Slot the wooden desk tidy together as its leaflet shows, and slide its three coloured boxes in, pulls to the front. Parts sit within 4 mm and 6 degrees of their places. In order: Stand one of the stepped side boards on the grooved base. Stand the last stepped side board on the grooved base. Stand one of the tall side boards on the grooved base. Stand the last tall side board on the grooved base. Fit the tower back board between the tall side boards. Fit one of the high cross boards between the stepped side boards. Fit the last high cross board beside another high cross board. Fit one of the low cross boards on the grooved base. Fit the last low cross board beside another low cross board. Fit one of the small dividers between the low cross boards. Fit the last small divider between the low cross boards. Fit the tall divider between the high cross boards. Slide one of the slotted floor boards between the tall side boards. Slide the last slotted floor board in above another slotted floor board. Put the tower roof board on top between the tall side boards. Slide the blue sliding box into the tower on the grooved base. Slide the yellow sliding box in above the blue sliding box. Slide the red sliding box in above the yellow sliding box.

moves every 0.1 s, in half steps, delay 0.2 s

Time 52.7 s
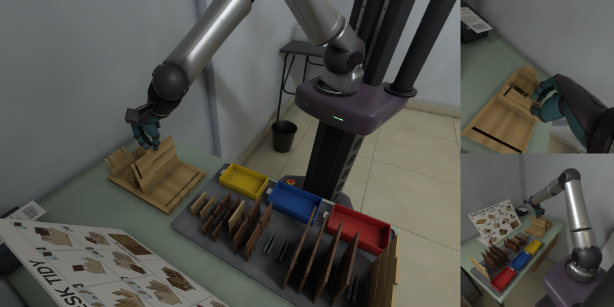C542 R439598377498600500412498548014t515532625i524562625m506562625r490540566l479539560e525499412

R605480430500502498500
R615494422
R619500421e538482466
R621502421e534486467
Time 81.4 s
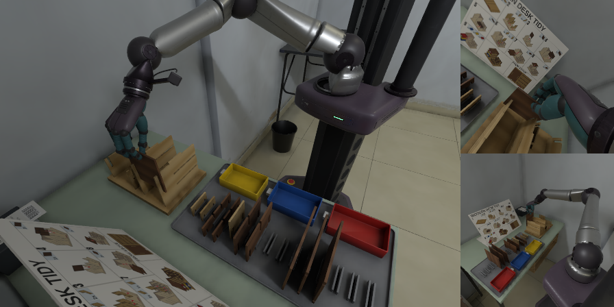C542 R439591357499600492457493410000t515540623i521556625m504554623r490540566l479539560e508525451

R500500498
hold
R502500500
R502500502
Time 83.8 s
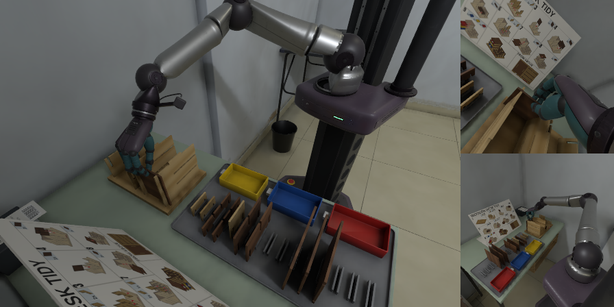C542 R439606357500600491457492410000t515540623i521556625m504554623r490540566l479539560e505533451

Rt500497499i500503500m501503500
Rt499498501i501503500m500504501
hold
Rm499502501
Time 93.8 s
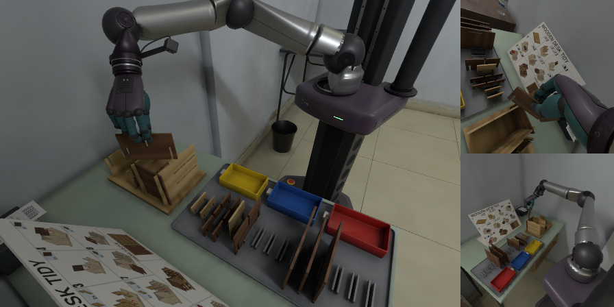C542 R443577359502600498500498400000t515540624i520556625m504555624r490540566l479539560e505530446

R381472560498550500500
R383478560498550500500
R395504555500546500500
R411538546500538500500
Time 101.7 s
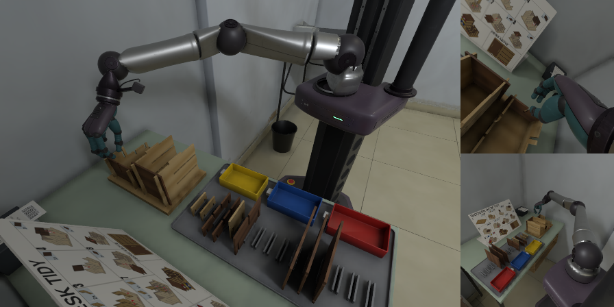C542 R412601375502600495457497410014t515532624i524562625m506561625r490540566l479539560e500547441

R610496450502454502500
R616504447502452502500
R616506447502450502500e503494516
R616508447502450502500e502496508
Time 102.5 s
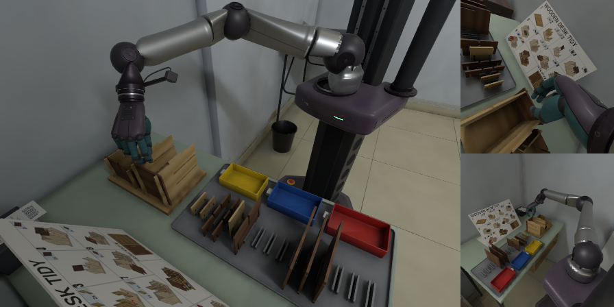C542 R447596358500600500510500400014t515532624i524562625m506561625r490540566l479539560e503538447

R614508447502450502500
R614508447502450502500
R616508447502450502500
R616508447502452502500e492504461
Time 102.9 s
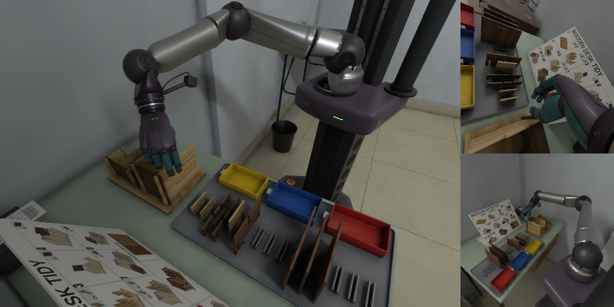C542 R465597349499600502537502407014t515532624i524562625m506561625r490540566l479539560e502538444

R616508447502452502500e493504456
R614508447502452502500e492508449
R614508447502452502500e494504440
R612514449504452501500e495506436
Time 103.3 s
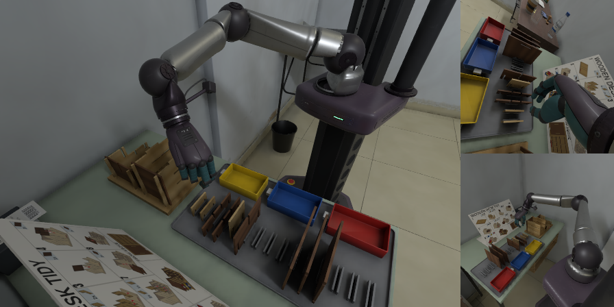C542 R484599340497600503561504421014t515532624i524562625m506561625r490540566l479539560e501538437

R605534453504456501500e494520438
R590558460502462502500
R560572474502474502500
R532570488
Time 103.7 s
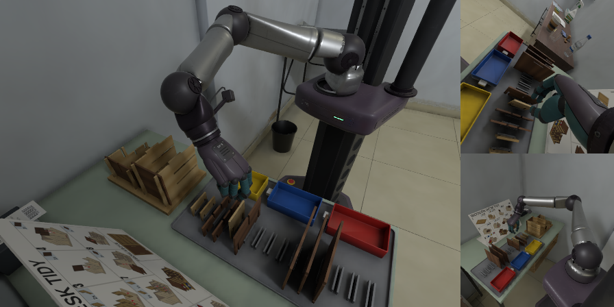C542 R501602331495600504579506439014t515532624i524562625m506561625r490540566l479539560e500540427

R514548497
hold
hold
hold
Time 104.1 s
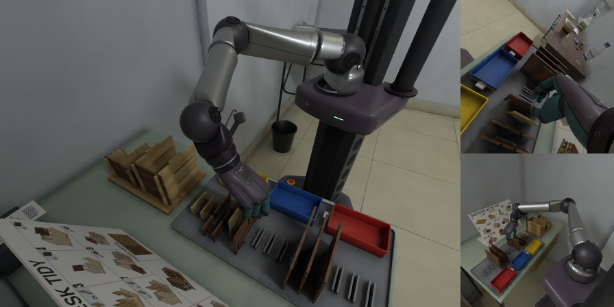C542 R507613329494600504584507447014t515532624i524562625m506561625r490540566l479539560e499544424

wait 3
R500498502
R498498502
hold
hold
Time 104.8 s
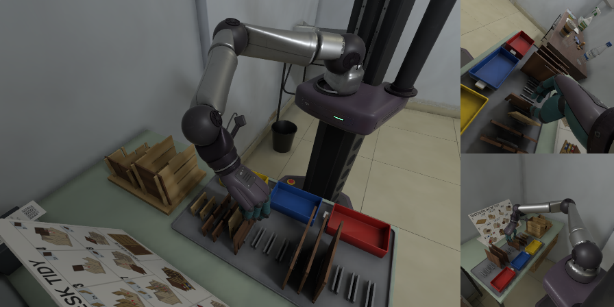C542 R507613329494600504584507447014t515532624i524562625m506561625r490540566l479539560e499544424

hold
R500512502
R500522502498500500500
R500530502
R500528502
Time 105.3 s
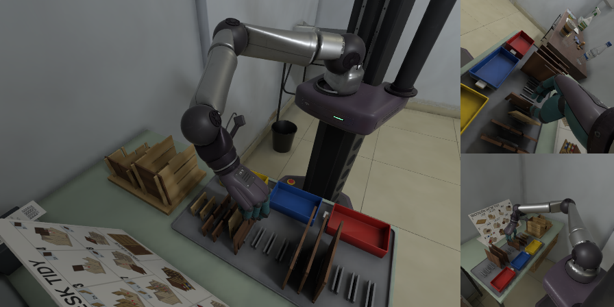C542 R507614329494600504584507447014t515532624i524562625m506561625r490540566l479539560e499545424

R500526502
R502520502
R502514502
hold
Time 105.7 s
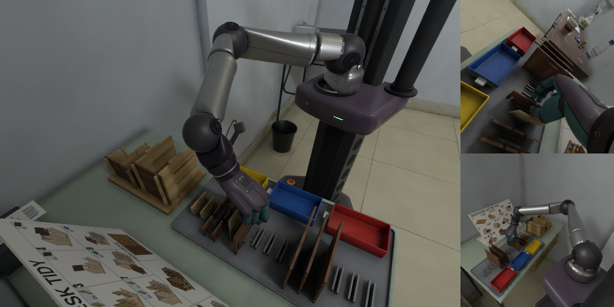C542 R507619329494600503584507446014t515532624i524562625m506561625r490540566l479539560e499547424

hold
hold
hold
R500498500t501505500i498497500m499495498
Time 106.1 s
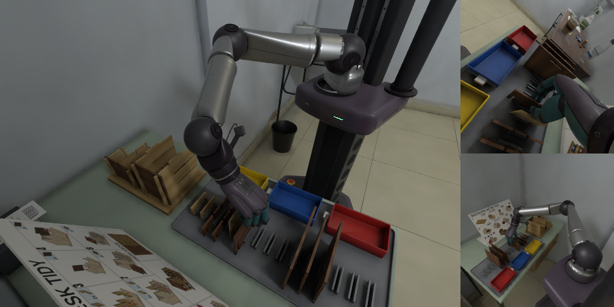C542 R507621329494600503584507446014t515532624i524562625m506561625r490540566l479539560e499548424

hold
Rt501506500i498497500m499495499
Rt501507499i499496499m499496499
Rt501506499i499495499m499496499
Rt501509498i499495498m499495498
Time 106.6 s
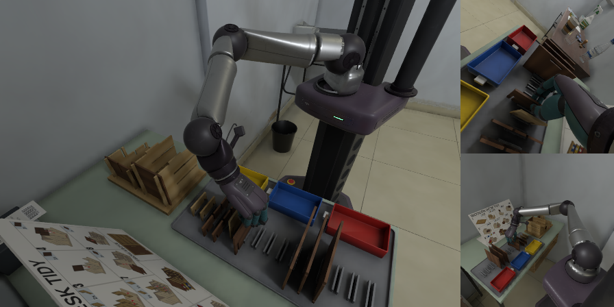C542 R507621329494600503584507447004t516538624i522558625m505556624r490540566l479539560e499548423

Rt500509498i500495499
Rt500510497i500495498m500494497
Rt501513496m501494497
Ri499494498
Rt501514495i499494498
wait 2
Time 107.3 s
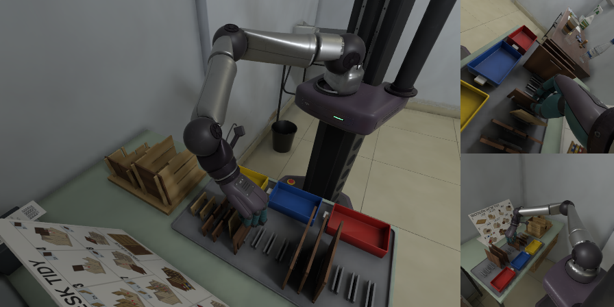C542 R507620329494600503584507447000t515540624i521556625m504555624r490540566l479539560e499548423

R500482502
R500462502
R502430502e505470505
R502406502e507460507
R502390502e511450504
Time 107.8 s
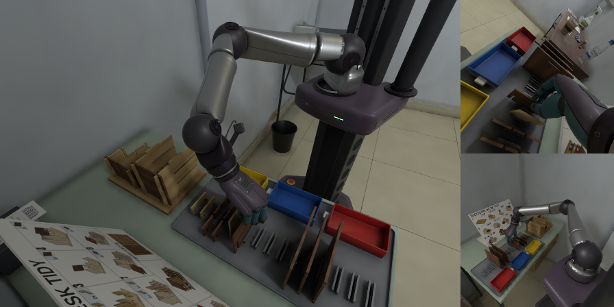C542 R506616329494600503584507446000t515540624i521556625m504555624r490540566l479539560e499545424

R500384502e513448504
R500398502
R502420502
R502450502
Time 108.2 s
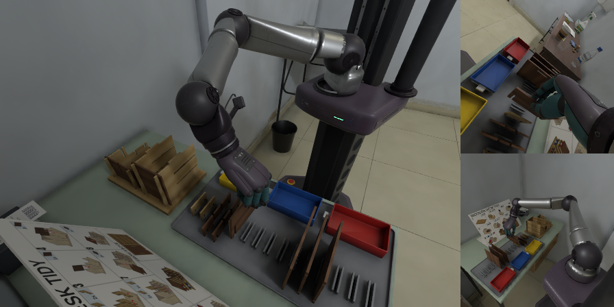C542 R506598329494600503584507447000t515540624i521556625m504555624r490540566l479539560e501537425

hold
hold
hold
hold
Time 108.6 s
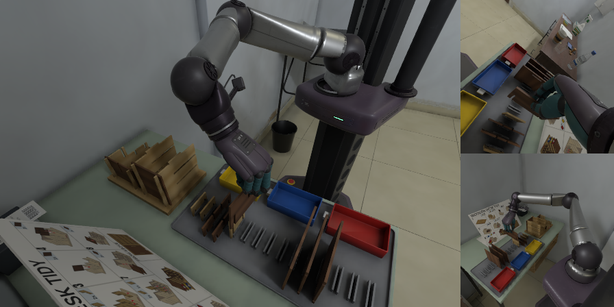C542 R507592329494600503584507446000t515540624i521556625m504555624r490540566l479539560e502534425

R488482511500506500500
R471468520500514500500
R444462538500528500500
R421468552500538500500e505486558
R405476564500546498500
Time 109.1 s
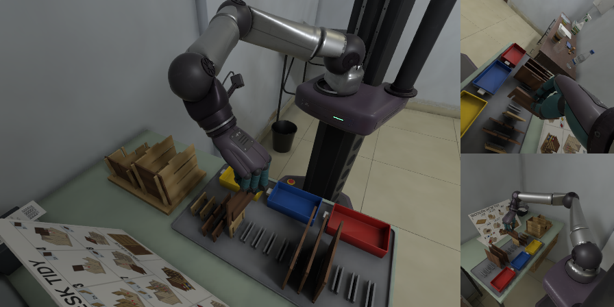C542 R504589330494600504582507443000t515540624i521556625m504555624r490540566l479539560e502532428

R397480567498548498500
R395482570498550500500
R397482569500550500500
R397480567500550500500e512492551
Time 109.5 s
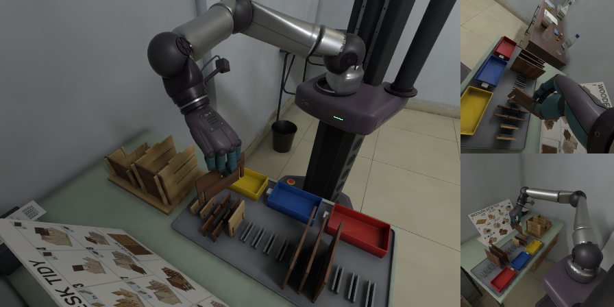C542 R488585340496600504565506424000t515540624i521556625m504555624r490540566l479539560e504530439

R397480567500550500500
R395482568498550500500
R397482569498550500500
R397480569500550500500
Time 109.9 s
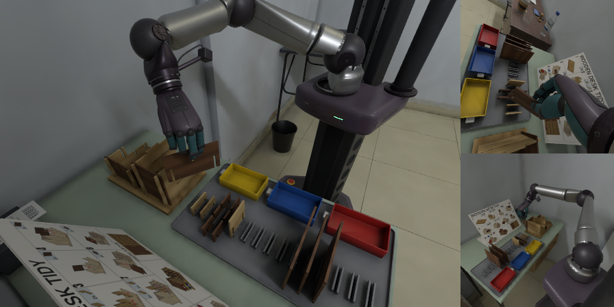C542 R471582351498600505541506409000t515540624i521556625m504555624r490540566l479539560e506528447

R397480567500550500500e508496521
R397482567500550500500
R397482567498550500500
R397482567500550500500
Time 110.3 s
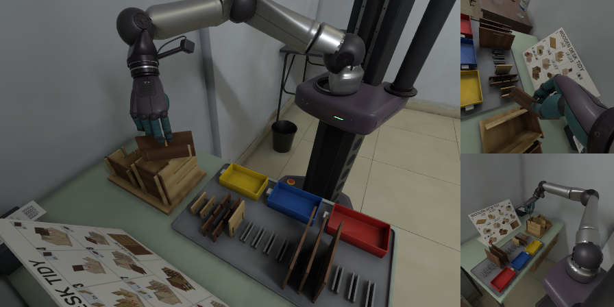C542 R454579362500600505513505401000t515540624i521556625m504555624r490540566l479539560e507527451

R397480567500550500500
R397480567500550500500
R397482567500550500500e493512485
R401496566500550502500
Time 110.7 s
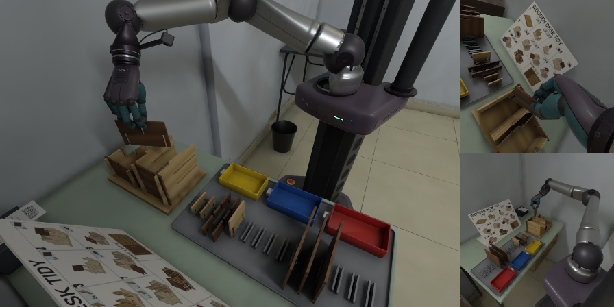C542 R437577373502600504485505401000t515540624i521556625m504555624r490540566l479539560e508527451

R408518561500546502500
R434560546500534502500
R462594526500520500500
R484604511
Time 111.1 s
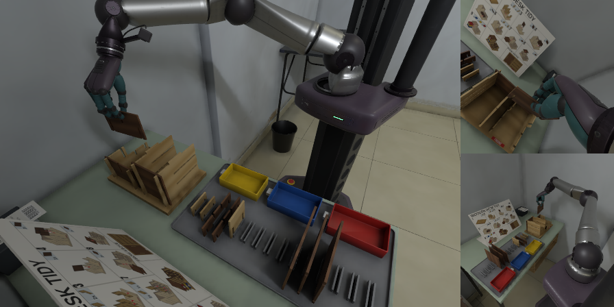C542 R420577384503600504458505409000t515540624i521556625m504555624r490540566l479539560e505530449

R497588505
R502556502
hold
hold
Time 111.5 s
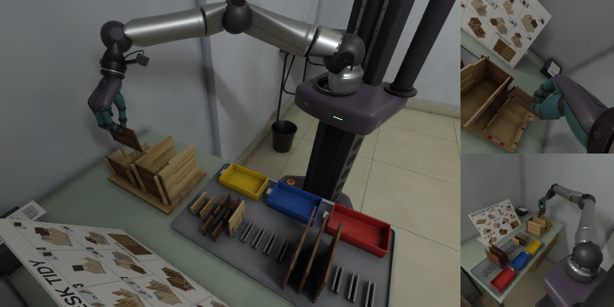C542 R417593386504600503453505412000t515540624i521556625m504555624r490540566l479539560e504536450

hold
hold
R502498500
hold
R502504498498500502500
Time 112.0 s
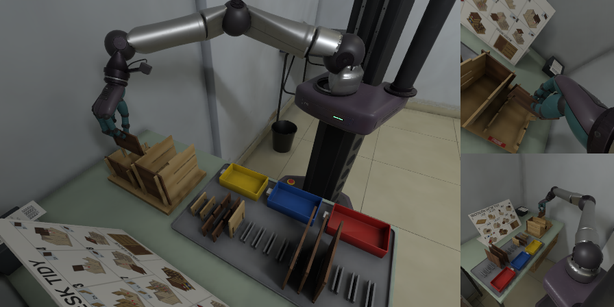C542 R417595386503600503453505412000t515540624i521556625m504555624r490540566l479539560e504537450

R504512497
R504528497
R504546499
R502556500e493534505
R504554499
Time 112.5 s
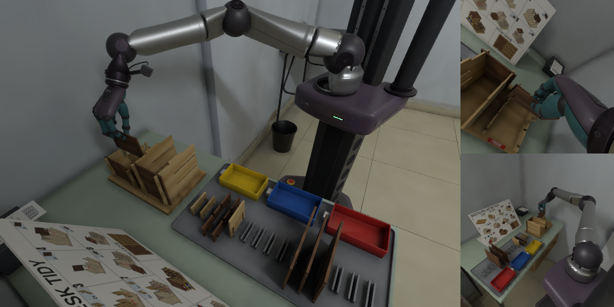C542 R417597386503600503453504412000t515540624i521556625m504555624r490540566l479539560e504537451

R502538500
hold
hold
hold
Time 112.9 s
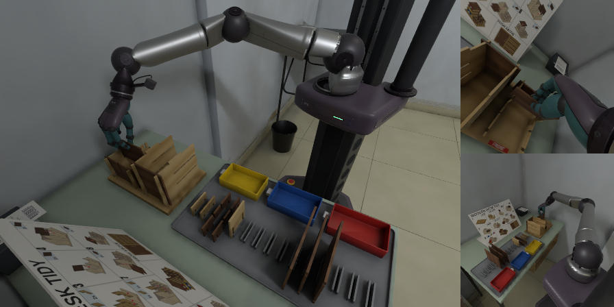C542 R417606386503600503453504412000t515540624i521556625m504555624r490540566l479539560e503543452

hold
hold
R504498499
R502500500
R502502500
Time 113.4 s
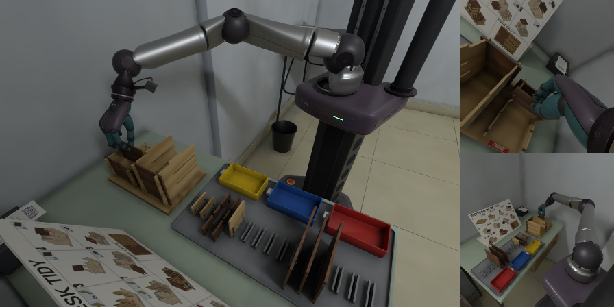C542 R417607386503600503453504412000t515540624i521556625m504555624r490540566l479539560e503543452

R500502500
R502502500
R502502500
R504502501
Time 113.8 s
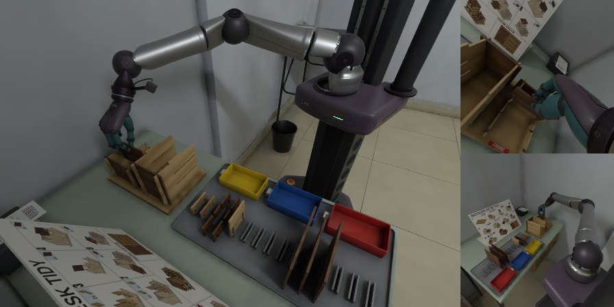C542 R417607386503600503453504412000t515540624i521556625m504555624r490540566l479539560e502543452

hold
R507500503
R507500503
Rt499504498m501495498
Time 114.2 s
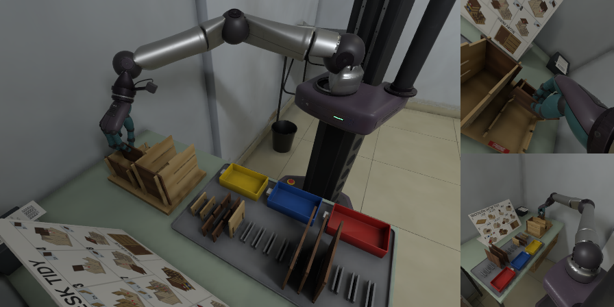C542 R417608386503600503453503412000t516541624i521556625m504555624r490540566l479539560e503543452

R502498500t499506497
R500498498t500508497
R499500496t500513495m500494497
R500502498t500515494
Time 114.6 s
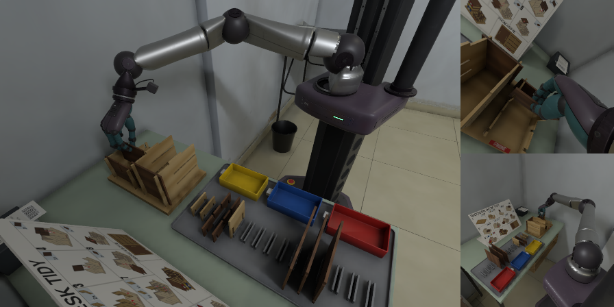C542 R417608386503600503453504412001t515539624i521555625m505554623r490540566l479539560e503543452

R502502500
hold
hold
hold
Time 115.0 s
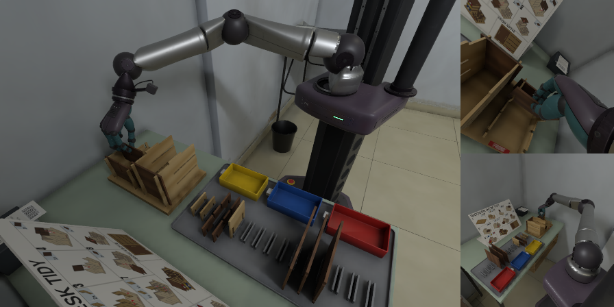C542 R417608386503600503453504412000t515539624i521555625m504554623r490540566l479539560e502543452

hold
hold
R504496499
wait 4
R502498500
R500498500500502500500
hold
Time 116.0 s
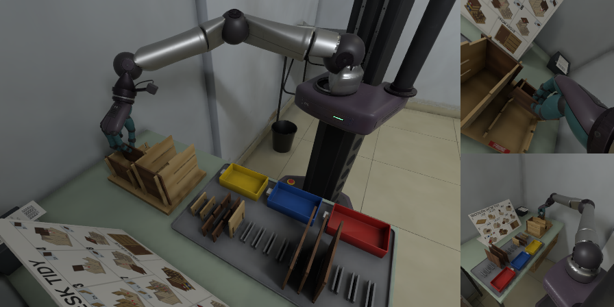C542 R417608386503600503453504412000t515540624i521555625m504554623r490540566l479539560e503543452

R500500498
hold
R502500500
hold
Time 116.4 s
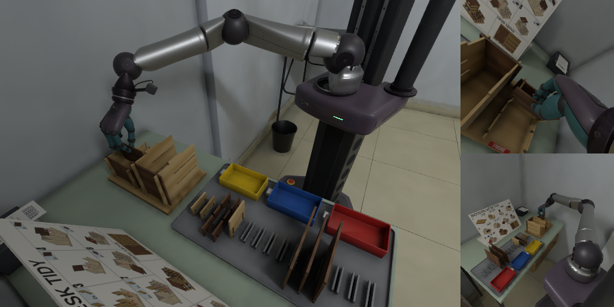C542 R416609386503600503452504412000t515540624i521555625m504554623r490540566l479539560e502543452

R504498501
hold
hold
hold
